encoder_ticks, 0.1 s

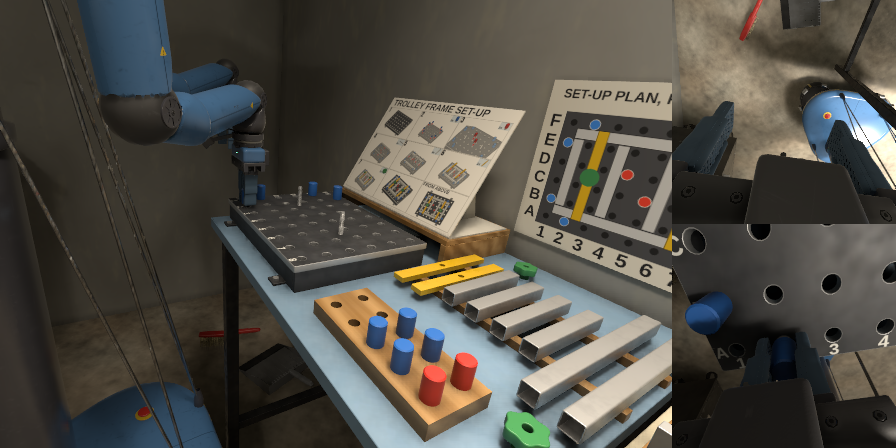R joints -43 0 100 0 -99 46, 339 26 73, 0 0 -100, -5 -100 0, 24. L joints 35 13 94 0 -107 -35, 433 465 131, 0 0 -100, 0 -100 0, 94. Torso joints 832. Base. Camera 35 -772 331, 54 77 -34, 83 -55 9
1559,2043,3181,2048,921,2567,24,2448,2194,3114,2048,836,1648,94,832,0,0,2048

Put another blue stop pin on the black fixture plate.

1559,2042,3171,2047,930,2567,13,2447,2194,3115,2048,835,1649,94,832,0,0,2048
